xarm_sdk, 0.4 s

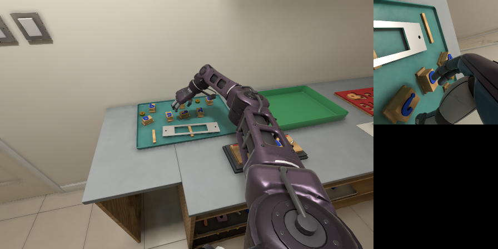R 605 -395 74, 39 -10 -91, 17 98 -3, 55, tips 13 6 104, 20 73 105, 5 73 105, -9 34 55, -18 33 50. Base. Head -37 43. Camera 118 -53 518, 58 -44 -68, -60 -80 0
arm.set_servo_cartesian([605.2, -394.7, 74.2, -177.8, 23.9, 170.9])
arm.set_gripper_position(577)
arm.move_thumb(12.9, 5.6, 104.2)
arm.move_index(20.0, 72.9, 105.5)
arm.move_middle(5.3, 72.9, 104.9)
arm.move_ring(-8.5, 34.1, 55.2)
arm.move_little(-18.2, 33.1, 49.6)
base.move(0.0, 0.0, 0.0)
head.move(-37.2, 43.0)

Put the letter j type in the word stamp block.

arm.set_servo_cartesian([603.4, -396.6, 74.0, -177.7, 24.0, 170.7])
arm.set_gripper_position(576)
arm.move_thumb(12.8, 5.4, 104.0)
arm.move_index(20.0, 73.1, 105.4)
arm.move_middle(5.3, 73.3, 104.9)
arm.move_ring(-8.6, 34.3, 55.3)
arm.move_little(-17.9, 33.1, 49.4)
